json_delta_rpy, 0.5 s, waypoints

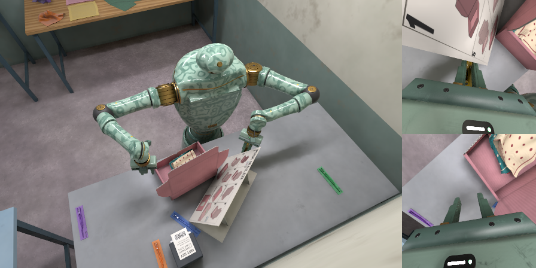R 396 -430 984, 0 -1 -100, 25 97 -1, 39. L 423 82 934, 29 -31 -90, -74 -67 -1, 13. Base. Camera 922 -348 2039, -52 18 -84, 32 95 1

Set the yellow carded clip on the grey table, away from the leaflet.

{"right": {"position": {"x": -0.1, "y": 0.0, "z": -0.1}}, "left": {"position": {"x": -18.1, "y": -108.9, "z": -1.1}, "rotation": {"roll": -1.3, "pitch": 0.0, "yaw": -20.9}, "grip": 0.10}, "base": {"forward": -0.2, "left": 0.2, "turn_left": 0.0}}
